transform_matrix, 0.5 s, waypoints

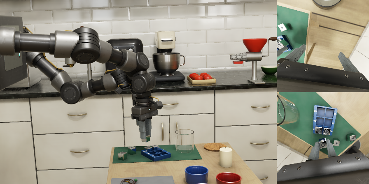R 642 -67 70, 0 0 -100, -64 -77 0, 24. L 618 85 96, 0 0 -100, 0 100 0, 110. Camera 598 -1442 496, 2 98 -18, 100 -2 -4
right matrix: 0.768 -0.640 0.001 0.642 -0.640 -0.768 0.000 -0.067 0.001 -0.001 -1.000 0.070; gripper: 0.024
left matrix: -1.000 0.001 0.000 0.618 0.001 1.000 0.000 0.085 0.000 0.000 -1.000 0.096; gripper: 0.110

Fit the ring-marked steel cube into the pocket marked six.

right matrix: 0.533 -0.846 0.000 0.673 -0.846 -0.533 0.002 -0.142 -0.002 -0.001 -1.000 0.067; gripper: 0.000
left matrix: -1.000 0.001 0.000 0.619 0.001 1.000 0.000 0.084 0.000 0.000 -1.000 0.095
